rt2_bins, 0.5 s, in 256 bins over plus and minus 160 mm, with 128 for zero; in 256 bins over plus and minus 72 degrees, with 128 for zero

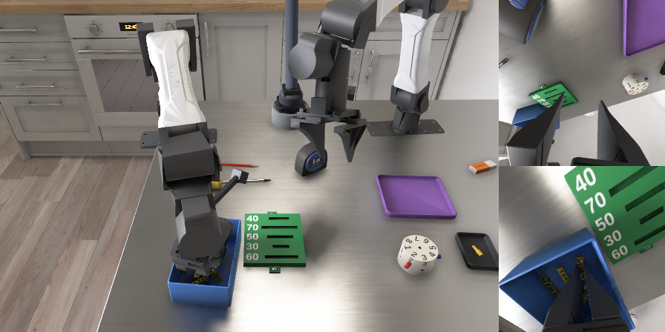R 463 -193 17, 3 8 -100, 40 91 9, 8. L 326 39 125, 42 -6 -91, 59 78 22, 56. Camera 943 -164 595, -78 4 -62, 6 100 -1

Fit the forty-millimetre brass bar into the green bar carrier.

0 126 132 167 132 128 134 255 131 123 127 124 127 124 66
